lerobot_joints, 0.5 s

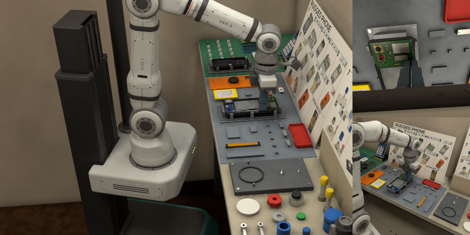R joints -8 -2 118 -1 67 -10, 420 46 45, -5 -2 -100, 31 -95 0, 2. Torso joints 246. Camera 584 -1363 930, -25 80 -55, 96 26 -6
{"j1.pos": -7.6, "j2.pos": -2.0, "j3.pos": 117.9, "j4.pos": -0.6, "j5.pos": 66.8, "j6.pos": -10.0, "grip.pos": 2, "t1.pos": 246.5}

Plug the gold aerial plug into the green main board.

{"j1.pos": -7.6, "j2.pos": -2.1, "j3.pos": 118.0, "j4.pos": -0.6, "j5.pos": 66.7, "j6.pos": -10.0, "grip.pos": 12, "t1.pos": 246.4}
